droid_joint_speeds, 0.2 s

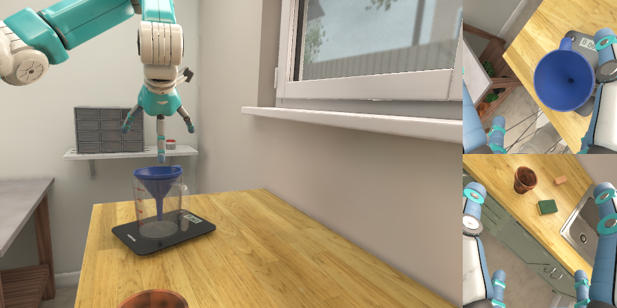R joints 43 35 -13 135 74 -90 108, 379 -94 348, 32 72 -61, 88 -47 -11, 126, tips 0 -73 123, 72 0 123, 0 72 123, -72 0 123. L joints -40 135 28 125 -68 95 90, 220 466 273, -48 46 -75, 68 73 1, 126, tips 0 73 123, 96 0 108, 0 -73 124, -92 0 112. Torso joints 606. Camera 691 -4 343, -50 85 -18, 86 51 3

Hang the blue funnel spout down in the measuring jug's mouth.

done
